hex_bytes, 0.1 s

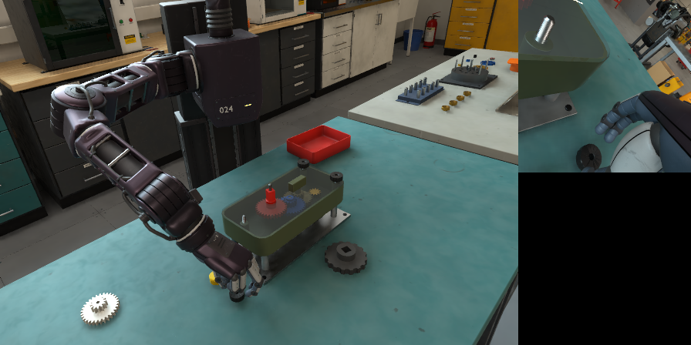R -69 487 449, 0 100 0, 96 0 -28, 35, tips 13 16 104, 20 63 105, 6 63 105, -8 34 52, -18 33 49. Camera 518, -3 51 86, 100 6 0

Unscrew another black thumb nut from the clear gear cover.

82C80B6E18047F580F9488008008008008008008008008008007FF813800800800
